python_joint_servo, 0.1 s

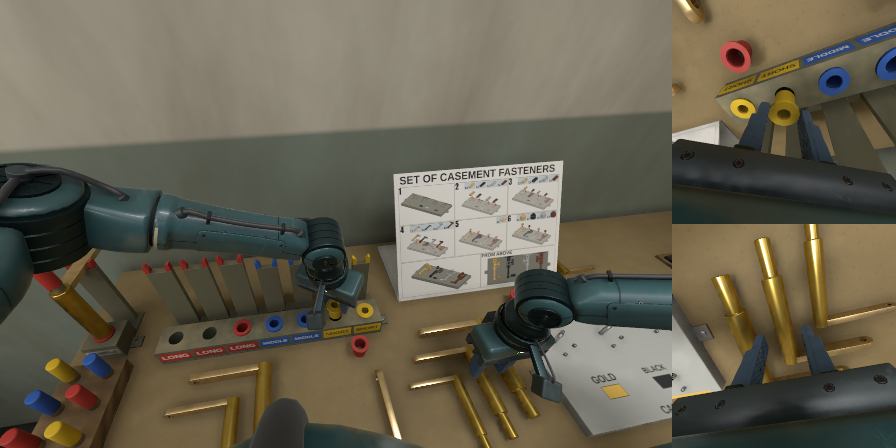R joints 91 79 -126 129 67 -64 55, 288 -322 48, 0 0 -100, 0 100 0, 41. L joints 92 4 -113 91 80 -60 57, 439 -65 91, 18 -11 -98, 56 83 1, 35. Torso joints 482. Base. Camera 113 -14 570, 76 -12 -64, -16 -99 0
right.servo_j([1.585, 1.386, -2.191, 2.257, 1.164, -1.111, 0.967])
right.gripper.move(0.041)
left.servo_j([1.603, 0.076, -1.968, 1.583, 1.402, -1.055, 0.992])
left.gripper.move(0.035)
torso.move(0.482)
base.move(0.000, 0.000, 0.000)

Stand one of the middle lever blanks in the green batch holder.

right.servo_j([1.526, 1.346, -2.207, 2.213, 1.115, -1.048, 0.992])
left.servo_j([1.581, 0.070, -1.979, 1.570, 1.381, -1.042, 0.996])
left.gripper.move(0.000)
